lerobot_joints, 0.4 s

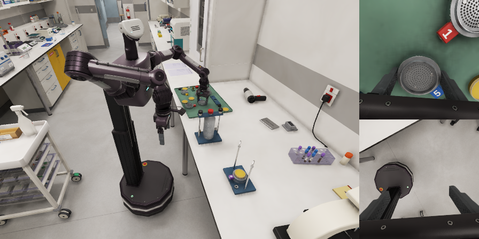R joints 15 134 -8 131 -66 37 130, 324 -377 314, 0 0 -100, 0 -100 0, 110. L joints 92 62 -123 81 -59 5 -6, 474 435 23, 0 0 -100, -89 45 0, 75. Torso joints 858. Base. Camera 507 -1039 901, -13 80 -59, 99 16 -1
{"right_j1.pos": 15.2, "right_j2.pos": 133.9, "right_j3.pos": -8.4, "right_j4.pos": 130.9, "right_j5.pos": -66.2, "right_j6.pos": 37.4, "right_j7.pos": 129.7, "right_grip.pos": 100, "left_j1.pos": 91.7, "left_j2.pos": 61.7, "left_j3.pos": -123.1, "left_j4.pos": 80.9, "left_j5.pos": -58.7, "left_j6.pos": 5.4, "left_j7.pos": -6.1, "left_grip.pos": 69, "t1.pos": 857.9, "forward.pos": 0.0, "left.pos": 0.0, "turn_left.pos": 0.0}

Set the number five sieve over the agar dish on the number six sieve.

{"right_j1.pos": 15.3, "right_j2.pos": 133.9, "right_j3.pos": -8.5, "right_j4.pos": 131.0, "right_j5.pos": -66.2, "right_j6.pos": 37.4, "right_j7.pos": 129.6, "right_grip.pos": 100, "left_j1.pos": 96.7, "left_j2.pos": 64.5, "left_j3.pos": -120.9, "left_j4.pos": 84.7, "left_j5.pos": -65.2, "left_j6.pos": 4.9, "left_j7.pos": -4.1, "left_grip.pos": 62, "t1.pos": 857.9, "forward.pos": 0.0, "left.pos": 0.0, "turn_left.pos": 0.0}
